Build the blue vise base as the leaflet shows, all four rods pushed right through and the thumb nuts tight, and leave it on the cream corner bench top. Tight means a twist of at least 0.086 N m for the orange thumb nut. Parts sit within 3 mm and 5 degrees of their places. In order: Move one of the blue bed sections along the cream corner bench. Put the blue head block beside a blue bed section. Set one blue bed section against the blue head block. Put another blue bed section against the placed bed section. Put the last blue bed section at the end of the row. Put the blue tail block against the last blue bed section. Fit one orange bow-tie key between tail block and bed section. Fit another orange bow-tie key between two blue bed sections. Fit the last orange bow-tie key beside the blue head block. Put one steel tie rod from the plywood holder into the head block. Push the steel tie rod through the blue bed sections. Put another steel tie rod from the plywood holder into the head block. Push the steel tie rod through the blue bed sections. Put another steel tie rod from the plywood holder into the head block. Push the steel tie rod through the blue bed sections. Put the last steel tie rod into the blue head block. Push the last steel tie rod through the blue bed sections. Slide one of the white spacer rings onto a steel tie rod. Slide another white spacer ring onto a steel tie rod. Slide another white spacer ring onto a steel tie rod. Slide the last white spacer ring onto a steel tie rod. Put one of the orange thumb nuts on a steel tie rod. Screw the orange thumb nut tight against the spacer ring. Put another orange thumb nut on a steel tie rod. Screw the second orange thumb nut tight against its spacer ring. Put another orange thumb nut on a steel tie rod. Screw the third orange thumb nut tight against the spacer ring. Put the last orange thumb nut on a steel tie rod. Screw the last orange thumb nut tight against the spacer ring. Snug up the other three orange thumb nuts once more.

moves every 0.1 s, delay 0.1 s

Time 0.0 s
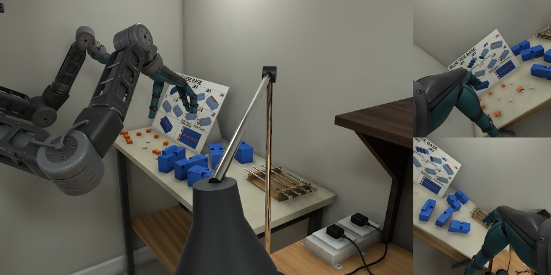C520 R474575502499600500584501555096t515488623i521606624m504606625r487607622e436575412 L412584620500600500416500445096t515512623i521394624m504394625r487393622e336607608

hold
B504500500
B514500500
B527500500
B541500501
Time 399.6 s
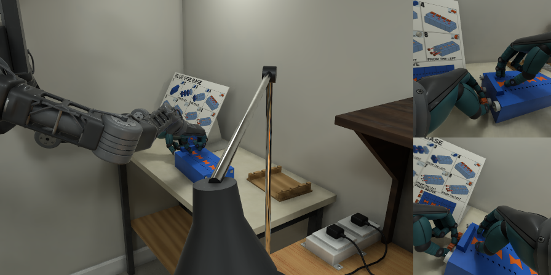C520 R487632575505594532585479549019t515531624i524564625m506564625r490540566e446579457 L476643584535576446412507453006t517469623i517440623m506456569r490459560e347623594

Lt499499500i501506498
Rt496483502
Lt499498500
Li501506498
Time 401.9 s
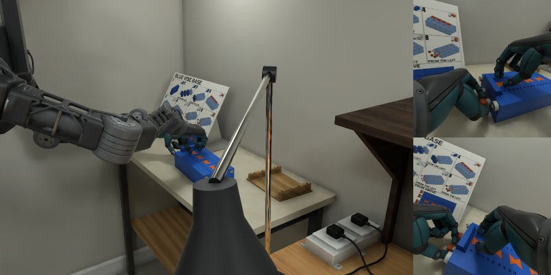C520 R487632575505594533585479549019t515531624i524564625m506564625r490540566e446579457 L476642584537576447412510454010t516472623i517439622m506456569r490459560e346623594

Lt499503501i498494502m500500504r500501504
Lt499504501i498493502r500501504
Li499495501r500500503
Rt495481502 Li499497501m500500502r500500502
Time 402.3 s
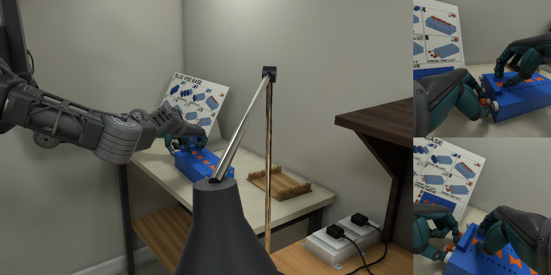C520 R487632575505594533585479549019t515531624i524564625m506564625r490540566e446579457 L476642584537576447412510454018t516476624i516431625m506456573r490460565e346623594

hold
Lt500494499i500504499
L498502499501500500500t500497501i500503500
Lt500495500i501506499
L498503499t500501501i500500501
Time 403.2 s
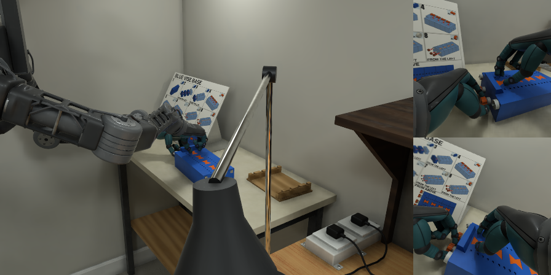C520 R487632575505594533585479549019t515531624i524564625m506564625r490540566e446579457 L476644584536577447412509454011t515471624i515434625m507456574r490460566e347623593

Rt495481502
hold
Lt500501500
Rt495480502
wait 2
L498501500t500496500i500504500
L498501500499500500500
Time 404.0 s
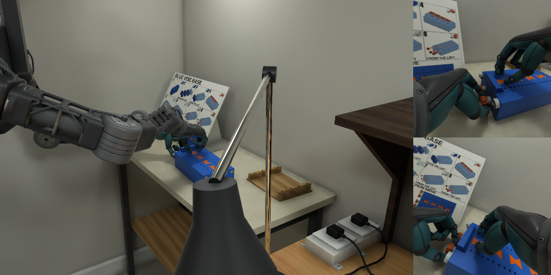C520 R487632575505594533585479549019t515531624i524564625m506564625r490540566e446579457 L476645584536577447412509454014t515474624i515433625m507456575r490460567e347623593

Lt500496500
L498502499500500499500t500496500i500504500
Lt501497499i501503499m500500499r500500499
Lt501490497i501510497m500500497r500500497
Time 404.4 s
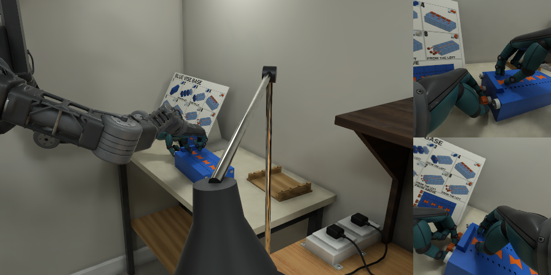C520 R487632575505594533585479549019t515531624i524564625m506564625r490540566e446579457 L476645584537576447412510454009t515470624i515437625m507456574r490460566e346623593

L498501499t502483494i503516494
Lt502482494i503517494m500500497r500500497
Lt502482494i503517494m500500497r500500497
L498501499500500499500m500500497r500500497
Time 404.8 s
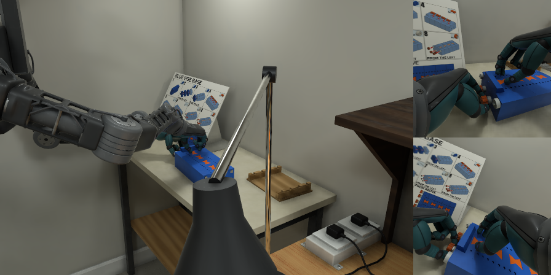C520 R487632575505594533585479549019t515530624i524564625m506564625r490540566e446579457 L476645584537576447412510454007t515468624i516438625m507456570r490460562e346623593

L497501499503500495500m500500497r500500497
L496501498506500489500m500500497r500499497
L496501498508500486500
L496501498507500486500m500500497r500499497
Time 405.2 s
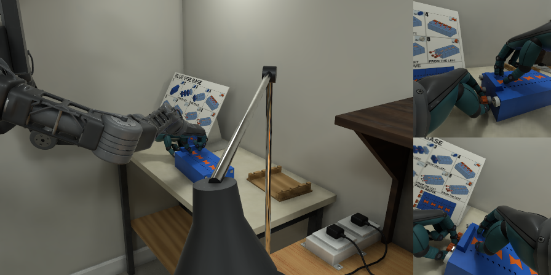C520 R487632575505594533585479549019t515530624i524564625m506564625r490540566e446579457 L476645584545575451414522455007t515469624i516438625m507456567r490459559e343624593

Rt495479502 L496501498505500490500
L496501499503500493500m500500497r500499498
L497501499503500495500
L497501499503500496500
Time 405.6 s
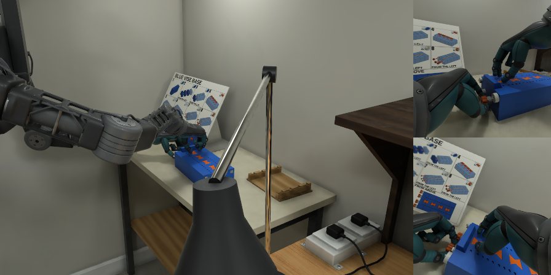C520 R487632575505594533585479549019t515530624i524564625m506564625r490540566e446579457 L476645584555571456418537457007t515469624i516438625m507456564r490458556e339625592

L497501498502500496500
L497502499502500495500
L497502499504500491500
L496502498506500489500
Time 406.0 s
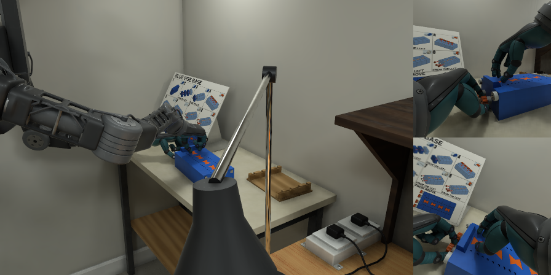C520 R487632575505594533585479549019t515530624i524564625m506564625r490540566e446579457 L476645584561568459421545458007t515469624i516438625m507456563r490458556e337625592

L496502498505500492500
hold
hold
hold
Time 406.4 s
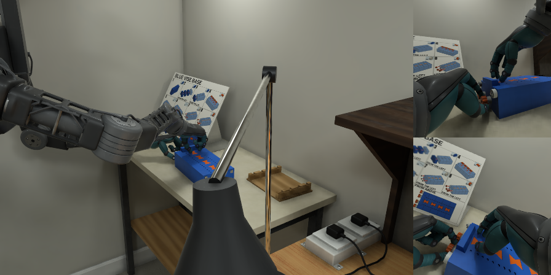C520 R487632575505594533585479549020t515530624i524564625m506564625r490540566e446579457 L476645584567564463426554461007t515469624i516438625m507455563r490457556e335624594

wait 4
Rt494479501 Lt502486496i502514496m500499499r500499500
Lt501494499i501505499m500499500
Lt500501500i500499500m500501500r500501500
Lt500503500i500497500m500501501r500501500
Rt495480502
hold
L498501499499500501500t500501500m500500502r500501502
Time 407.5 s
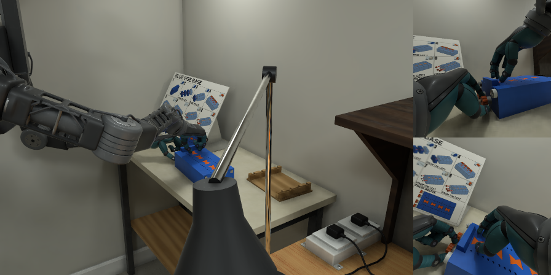C520 R487632575505594533585479549020t515530623i524564625m506564625r490540566e446579457 L476645584567564463426555461011t515472624i516435625m507456564r490458556e335624594

Rt495481503 L499500500494500511500t500502500i500499500m500500506r500501505
L501499501488500522500i500498500r500501505
L502498501485500528500i499498500m499500506r500501506
L502499501485500528500t500496500i499503500m499500506r500501506
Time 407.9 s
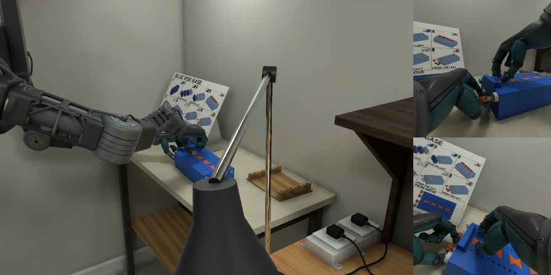C520 R487632575505594533585479549019t515530624i524564625m506564625r490540566e446579457 L476645584549573453415527455014t515473624i516433625m507456570r490459562e341625591

L500500501490500519500
hold
L497502499500500501500t500501500i500504500
L497501499i501504500
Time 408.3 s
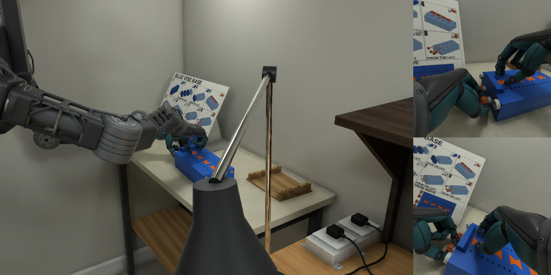C520 R487632575505594533585479549019t515530624i524564625m506564625r490540566e446579457 L476644584536576446412509453010t515471624i515436625m506457574r490460566e347624592

Lt500494499i501505499m500500499r500500499
Lt501486497i502512496m500500497r500500497
Lt502480494i503518493
Lm500500497r500500497
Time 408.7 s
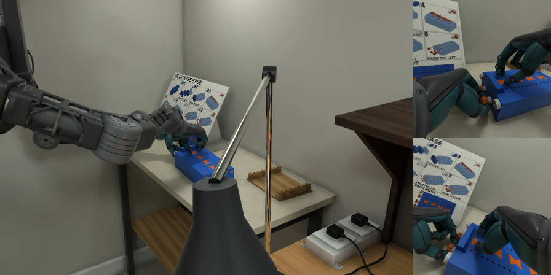C520 R487632575505594533585479549019t515530624i524564625m506564625r490540566e446579457 L476644584537576446412510454007t515469624i516438625m506456572r490460564e347624592

L498501499500500499500t502481494i503519493m500500497r500500497
L497501498503500495500m500500497r500500497
Rt495481501 L496502498506500490500m500500497r500500497
L495502497507500486500
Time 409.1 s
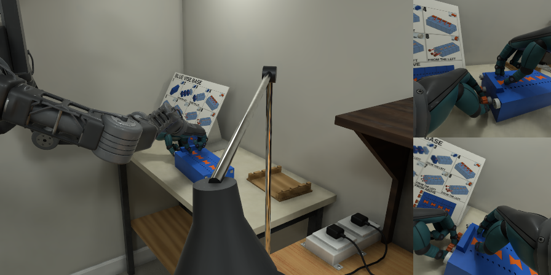C520 R487632575505594533585479549019t515530624i524564625m506564625r490540566e446579457 L476644584541576449413516454007t515469624i516439625m506456569r490460560e345624592

L495502498507500485500m500500497r500499497
L496502498508500486500
L496502498508500486500m500500497
L496502498507500486500m500500497r500499499
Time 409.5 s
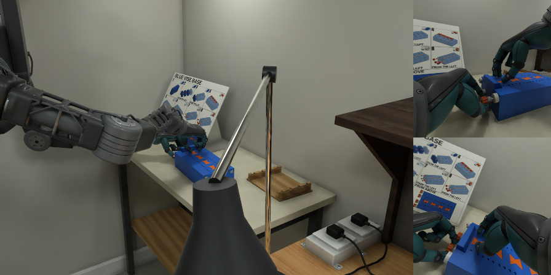C520 R487632575505594533585479549019t515530623i524564625m506564625r490540566e446579457 L476644584556571457418539457006t515469624i516439625m506456565r490459557e339625591

L496503498507500487500
L497502498505500491500
Lm500499499r500499499
Rt495481503
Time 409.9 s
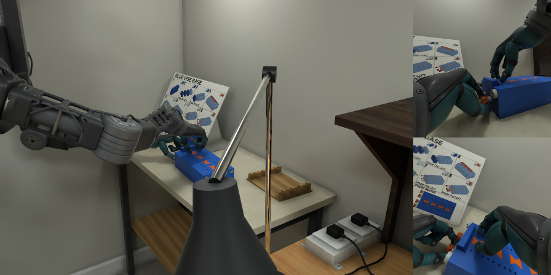C520 R487632575505594533585479549019t515530623i524564625m506564625r490540566e446579457 L475645584567564463426555461006t516469624i516439625m506456563r490458556e335625593

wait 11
Rt495481501 L498501499
L497501500
L497501501
L497501502
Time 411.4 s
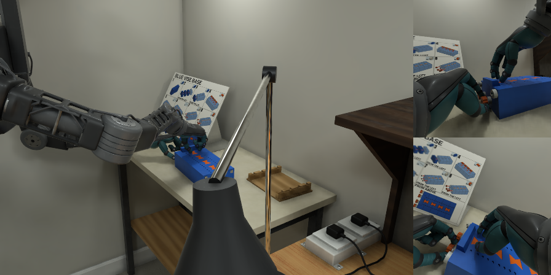C520 R487632575505594533585479549019t515530623i524564625m506564625r490540566e446579457 L475644584567564463426555461007t516469624i516439625m506455562r490457556e335624594

hold
hold
L497501500
Rt495482503
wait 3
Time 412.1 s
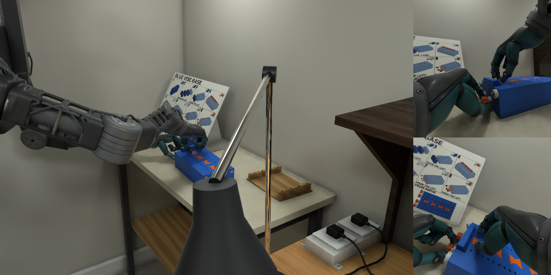C520 R487632575505594533585479549019t515531624i524564625m506564625r490540566e446579457 L475644584567564463426555461007t516469624i516439625m506455562r490457556e335624594

Lt500486495i502514495
Lt500495499i500505499
Rt495481502 Lt500501500i500499500
Lt500503500i500497500
Lt500503500
hold
L498501499499500502500i500499500m500501502r500501502
Rt495481502 L499500499495500509500i499499500m500501507r500501505
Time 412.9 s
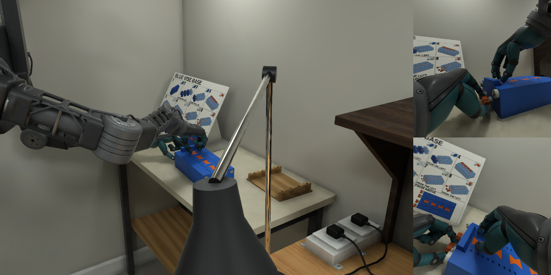C520 R487632575505594533585479549019t515531624i524564625m506564625r490540566e446579457 L475644585567564463426554461012t516472624i516435625m506455562r490457556e335624594

L501499498490500517500t499501500i499499500m500501509r500502507
L502498498488500521500i499499500m500500507r500502506
Rt495480502 L502498499489500521500m500500505r500501505
L504493501494500513500m500500502
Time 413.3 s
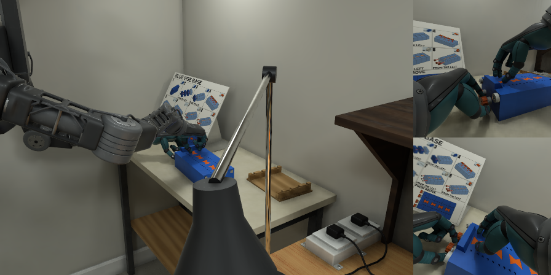C520 R487632575505594533585479549019t515531624i524564625m506564625r490540566e446579457 L476644584550573453416529455013t515473624i515434625m506457571r490460563e342625591

L506492503498500505500m500500502
L505504503r500500501
L502516502t500497500
L491518496
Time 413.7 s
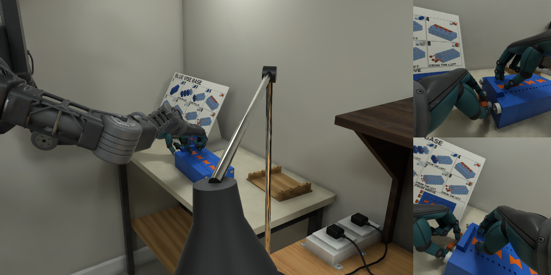C520 R487632575505594533585479549019t515531624i524564625m506564625r490540566e446579457 L478642585544575450414521454017t515478625i515435625m506457574r490460566e345624591

L481515490t500491499i499494501
L482498490t500496499i499493501
Rt495480501 L490485495i500499500
L504484502t500501500
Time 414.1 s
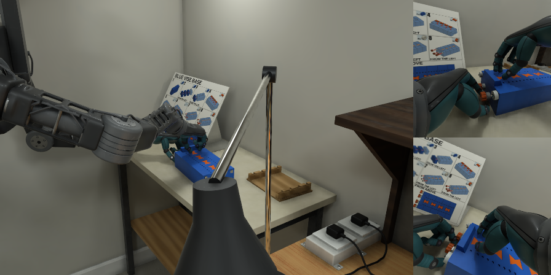C520 R487632575505594533585479549019t515530624i524564625m506564625r490540566e446579457 L473646583545575451414521454015t515472624i514427626m506457574r490460566e340625590

L514493507i501507499
L514508508i500503500
L505518503t500501500
Rt495481502 L491520496
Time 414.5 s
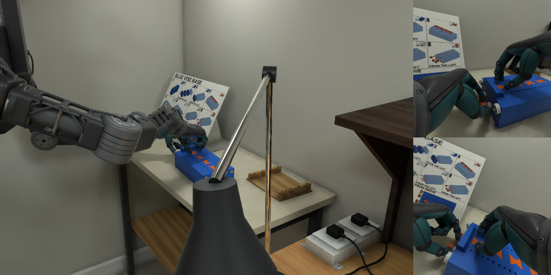C520 R487632575505594533585479549020t515530623i524564625m506564625r490540566e446579457 L478642585544575450414521454017t516477625i516434625m506457574r490460566e345624591

Rt495481503 L481516490t498493499i498495501
L483497490i498495501
L490485494
L504484502t500501500i501505499
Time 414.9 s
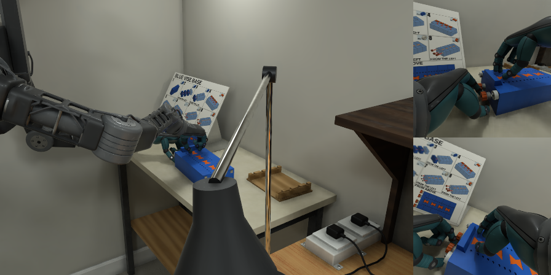C520 R487632575505594533585479549019t515530623i524564625m506564625r490540566e446579457 L474646583545575451414521454016t515472624i514427626m506457574r490460566e341625590

L514493507i501507498
R497517496 L514507508i501503499
L505518503
L490519496t499496500
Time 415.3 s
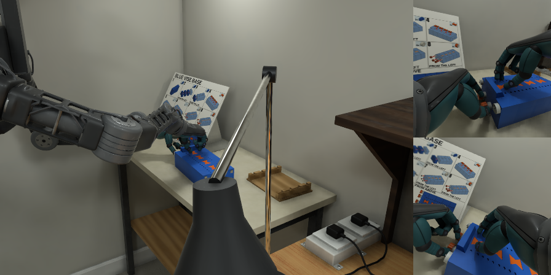C520 R487632575505594533585479549019t515530624i524564625m506564625r490540566e446579457 L478643585545575450414521454018t516479625i516436624m506457574r490460566e345624592

L481515490t499493500
R496517495 L483497490i499495502
L490485495t499500500
Rt496481502 L504484502t500501500i500506500
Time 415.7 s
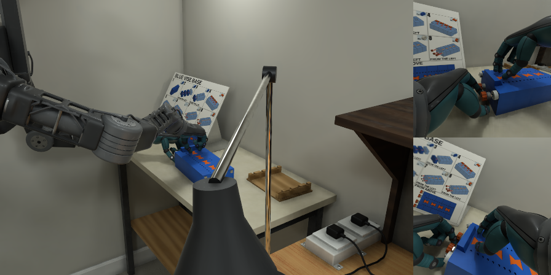C520 R487632575505594533585479549019t515530624i524564625m506564625r490540566e446579457 L473645583545575451414521454016t515472625i514426627m506457574r490460566e340625590

L514492507i500508499
L514507507i500504499
L505519503i500501499
Rt495481502 L490520496t499496499
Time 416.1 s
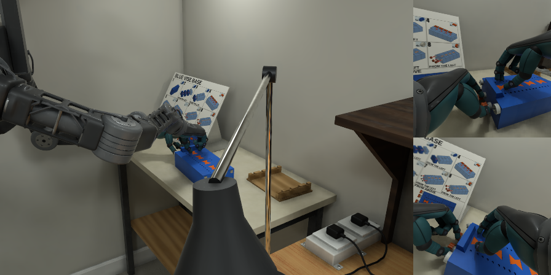C520 R487632575505594533585479549019t515530624i524564625m506564625r490540566e446579457 L478642585544575450414521454016t516477625i515434626m506457574r490460566e345624591

L481515490t499493499i499494501
L483497490t499497499i499494501
L490485495t499500500i500499500
L504484502i501506499
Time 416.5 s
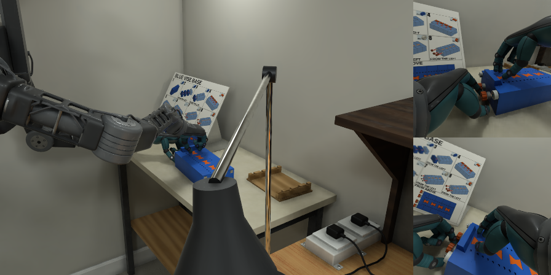C520 R487632575505594533585479549019t515531624i524564625m506564625r490540566e446579457 L474646583545575451414521454015t515472624i514427626m506457574r490460566e341625590

L514492507t500501500i501508499
L514507508
L505518503i500501500
Rt495480502 L490519496
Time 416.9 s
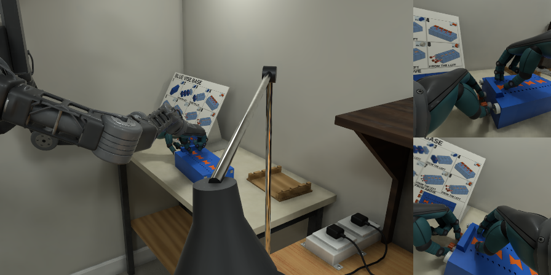C520 R487632575505594533585479549019t515530624i524564625m506564625r490540566e446579457 L478642585544575450414521454017t516477625i515434625m506457574r490460566e345624591

L481515490t499493499i499494501
L482497490t500497500i499495501
L490485495
L504484502t500501500i501506499
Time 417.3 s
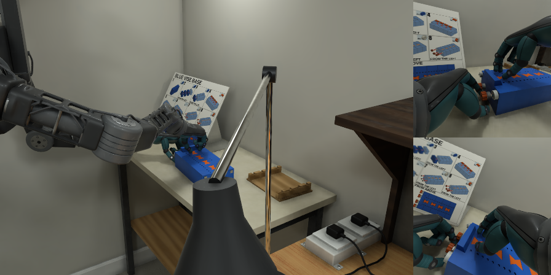C520 R487632575505594533585479549019t515530624i524564625m506564625r490540566e446579457 L474646583545575451414521454016t515472624i514427626m506457574r490460566e340625590

L514492507i501508499
L514507507
L505518503i500501500
L490520496
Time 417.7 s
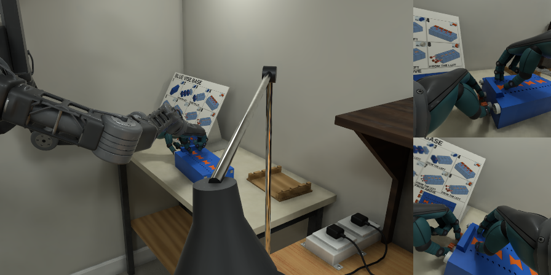C520 R487632575505594533585479549019t515530624i524564625m506564625r490540566e446579457 L478642585544575450414521454016t516476624i516434625m506457574r490460566e345624591

L481515490t498493500
L483497490t499497500i498495501
L490485495
L504484502t500501500i500506499
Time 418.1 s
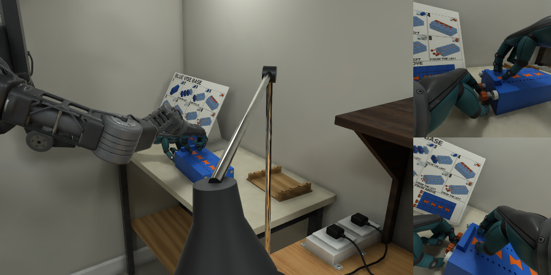C520 R487632575505594533585479549019t515530624i524564625m506564625r490540566e446579457 L474646583545575451414521454016t515472624i514427626m506457574r490460566e341625590

L514492507i501508499
L514507507i501504499
L505518503i500501500
L490520496i500499500
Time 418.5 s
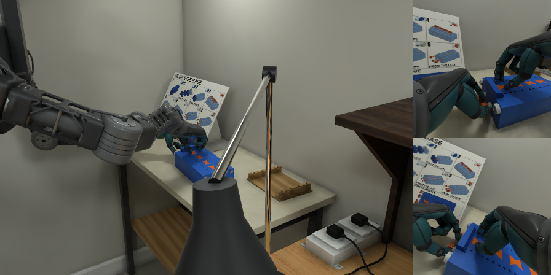C520 R487632575505594533585479549019t515530624i524564625m506564625r490540566e446579457 L478642585544575450414521454017t516477625i515434625m506457574r490460566e345624591

L481515490t499493499
L482497490i499494501
L490485495i500499500
L504484502t500501500i501506499
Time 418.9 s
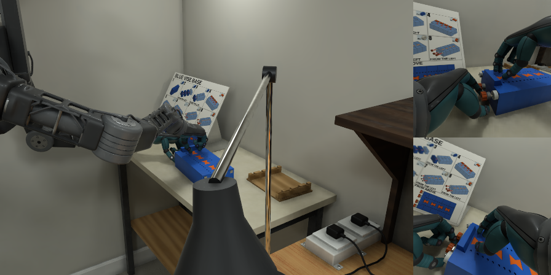C520 R487632575505594533585479549019t515530624i524564625m506564625r490540566e446579457 L474646583545575451414521454016t515472624i514427626m506457574r490460566e340625590

L514492507i501508499
Rt495480503 L514507508
L505518503i500501500
L490520496
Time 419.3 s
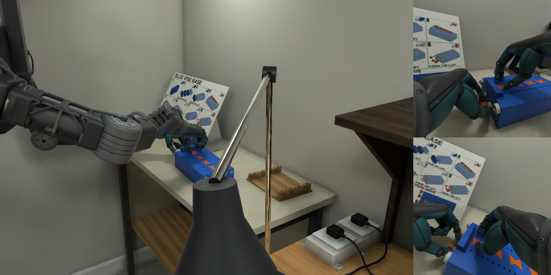C520 R487632575505594533585479549019t515530624i524564625m506564625r490540566e446579457 L478642585544575450414521454017t516477625i515434625m506457574r490460566e345624591

L481516490t498493499
L482497490i498495501
R496517496t495480501 L490485494t499499500i499499500
L504484501t500501500i500505499
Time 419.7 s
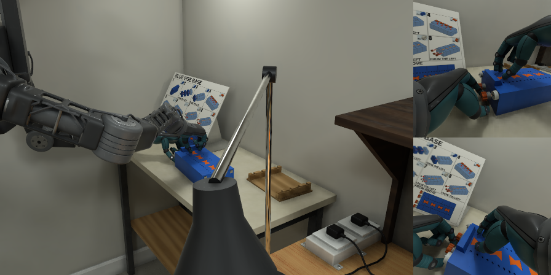C520 R487631575505594533585479549019t515530625i524564625m506564625r490540566e446579457 L474646583545575451414521454016t515472624i514427626m506457574r490460566e340625590

L514491507i501508499
Rt495481501 L513507508
L505518504
R495517495 L490520496t499496500
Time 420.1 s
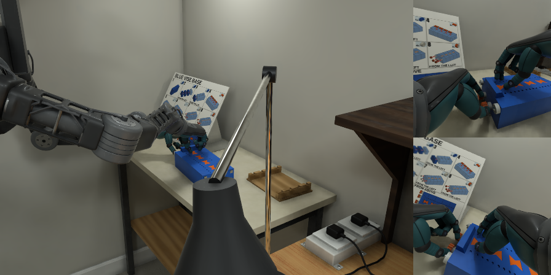C520 R487632575505594533585479549020t515529625i524564625m506564625r490540566e446579457 L478642585545575450414521454017t516477624i515433625m506457574r490460566e345624591

Rt496481501 L481517489t497493500i499496501
R496516495 L483498489t498496500i499496501
L490485494
L504483502t500501500i501505499
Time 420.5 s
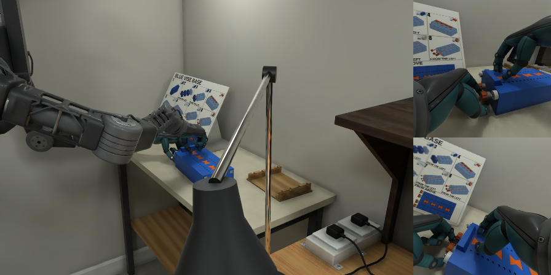C520 R487632575505594533585479549020t515529624i524564625m506564625r490540566e446579457 L473645583544575451414521454015t515472624i514427627m506457574r490460566e340625589

L514489508i501507498
L512496507i501503499
Rt495483502 Li500501500
hold
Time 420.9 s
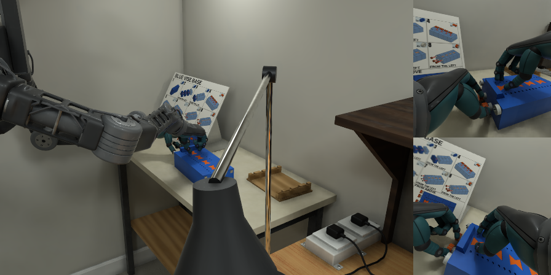C520 R487632575505594533585479549021t515529623i524564625m506564625r490540566e446579457 L477641585544575450414521454018t515478625i515434625m506457574r490460566e345624591

Lt501494499
Rt496483502 Lt501493499
Rt496484502
L500503500t501492499
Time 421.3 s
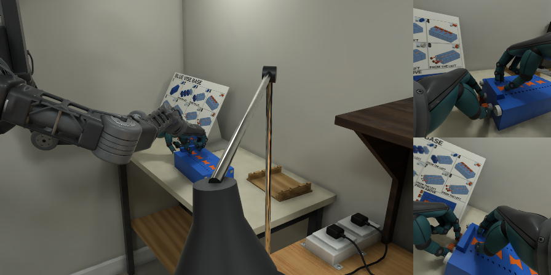C520 R487632575505594533585479549020t515529623i524564625m506564625r490540566e446579457 L477641585544575450414521454017t515477625i515433625m506457574r490460566e345624591

L501512501t501491498
L501520501
Rt496484503 L492520495t499490498i500499500
L482515489t496492499
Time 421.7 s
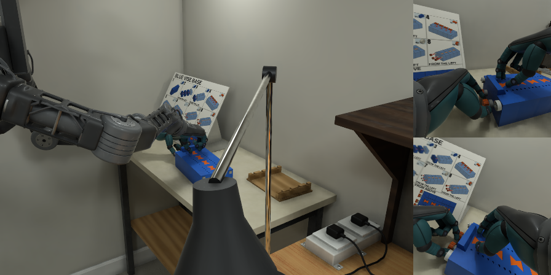C520 R487632575505594533585479549019t515531623i524564625m506564625r490540566e446579457 L477646585544575450413521454011t517471624i515435625m506457574r490460566e344624591

R496516496 L483496490t497497500
L490484495t499504501
L504483502t500505501i501508499
L514491507i501510499
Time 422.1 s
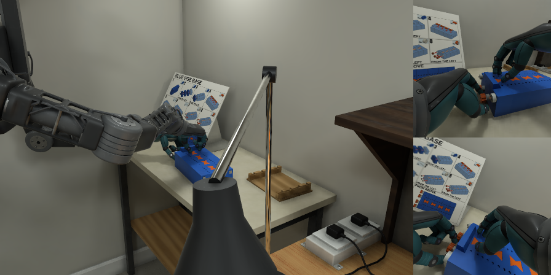C520 R487632575505594532585479549019t515530624i524564625m506564625r490540566e446579457 L474643583545575451414521454013t515470624i515429626m506457574r490460566e341625589

L513507508i500504499
L505518504i500501500
L491519496i500499500
L481515490t497494499i499495501
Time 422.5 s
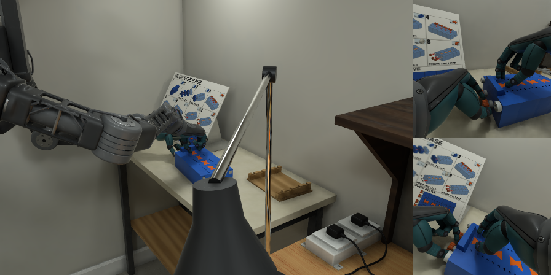C520 R487632575505594532585479549019t515530624i524564625m506564625r490540566e446579457 L477646585544575451414521454014t516475625i516437625m506457574r490460566e344624591

L483496490
R496516496t496483502 L490485495t499500500
L504483502t500501500i501507499
L514490508i501509499
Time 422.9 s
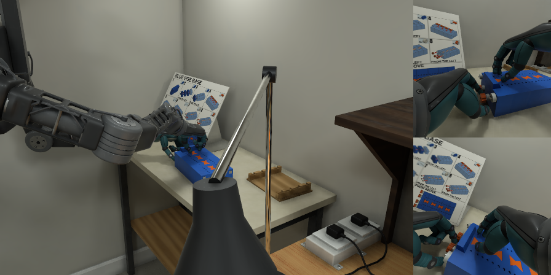C520 R487632574505594532585479549019t515530624i524564625m506564625r490540566e446579457 L473643583545575451414521454015t515472624i514428626m506457574r490460566e340625589

L514507508
L506518503i500501500
L491520496
R497516496 L481516490t498494499i499495501
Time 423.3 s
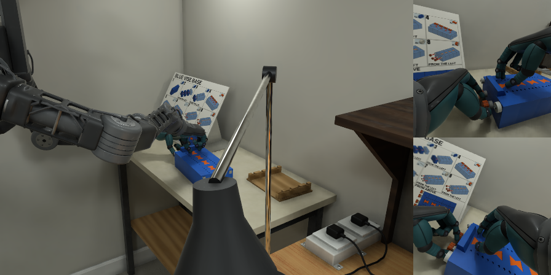C520 R487632575505594532585479549019t515530624i524564625m506564625r490540566e446579457 L477646585544575450414521454014t516476625i516437625m506457574r490460566e344624591

Rt496483501 L483497490i499495501
Rt496483501 L490484495
L504483502i501506499
L514491507t500501501i501509499
